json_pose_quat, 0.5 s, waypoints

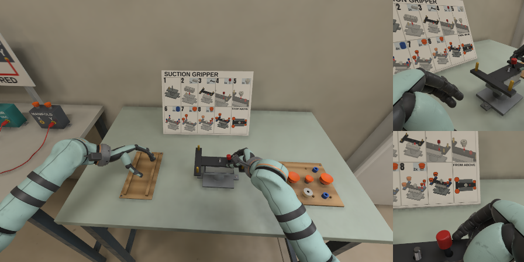R 508 -95 111, 32 59 -75, 88 -47 0, 20, tips 13 16 104, 13 60 105, 5 36 61. L 439 188 151, -26 -72 -65, -94 34 0, 55, tips 12 -6 105, 18 -73 106, 3 -73 106. Base. Camera 97 6 627, 73 4 -68, 6 -100 0
{"right": {"position": [0.508, -0.095, 0.111], "rotation": [0.182, -0.800, -0.483, -0.307], "gripper": 0.020, "thumb": [0.013, 0.016, 0.104], "index": [0.013, 0.060, 0.105], "middle": [0.005, 0.036, 0.061]}, "left": {"position": [0.439, 0.188, 0.151], "rotation": [0.343, 0.523, -0.742, 0.242], "gripper": 0.055, "thumb": [0.012, -0.006, 0.105], "index": [0.018, -0.073, 0.106], "middle": [0.003, -0.073, 0.106]}, "base": [0.000, 0.000, 0.000]}

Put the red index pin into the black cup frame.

{"right": {"position": [0.511, -0.091, 0.126], "gripper": 0.018, "thumb": [0.013, 0.018, 0.104], "index": [0.013, 0.060, 0.106], "middle": [0.005, 0.036, 0.062]}, "left": {"thumb": [0.012, -0.005, 0.105]}}
